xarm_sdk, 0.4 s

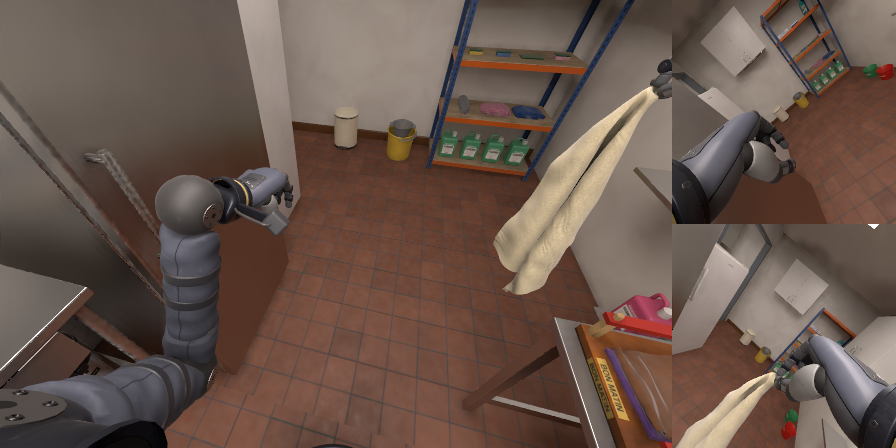R 553 -276 582, 47 16 -87, 82 28 50, 0, tips 16 40 124, 17 55 125, 7 45 63, -10 43 56, -22 41 51. L 494 216 328, 36 -4 -93, -92 12 -36, 8, tips 15 -31 125, 15 -63 125, 7 -43 74, -10 -40 66, -21 -39 60. Base. Head 14 45. Camera 128 20 689, 69 17 -71, 24 -97 0
right.set_servo_cartesian([553.0, -276.2, 581.7, 150.0, 0.1, 108.5])
right.set_gripper_position(0)
right.move_thumb(15.8, 40.5, 123.6)
right.move_index(17.5, 54.5, 124.7)
right.move_middle(6.5, 44.8, 62.8)
right.move_ring(-10.1, 42.7, 55.8)
right.move_little(-22.3, 41.4, 51.3)
left.set_servo_cartesian([494.1, 215.8, 327.7, -158.6, 0.3, -97.3])
left.set_gripper_position(67)
left.move_thumb(14.9, -30.8, 124.6)
left.move_index(15.1, -63.4, 125.5)
left.move_middle(6.6, -43.4, 74.1)
left.move_ring(-9.8, -40.1, 66.0)
left.move_little(-21.5, -38.7, 59.8)
base.move(0.0, 0.0, 0.0)
head.move(14.0, 44.9)

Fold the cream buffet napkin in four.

right.set_servo_cartesian([553.7, -276.1, 581.5, 150.1, 0.1, 108.5])
right.move_thumb(16.9, 53.4, 118.6)
right.move_index(18.6, 41.5, 119.5)
right.move_ring(-10.2, 42.9, 55.5)
right.move_little(-21.6, 41.3, 52.1)
left.set_servo_cartesian([494.7, 215.8, 327.4, -158.5, 0.3, -97.3])
left.set_gripper_position(68)
left.move_thumb(15.0, -30.1, 124.7)
left.move_index(15.2, -63.8, 125.8)
left.move_middle(6.6, -43.3, 74.2)
left.move_ring(-9.9, -40.9, 65.9)
left.move_little(-21.2, -38.7, 59.8)
base.move(128.9, 0.0, 0.0)
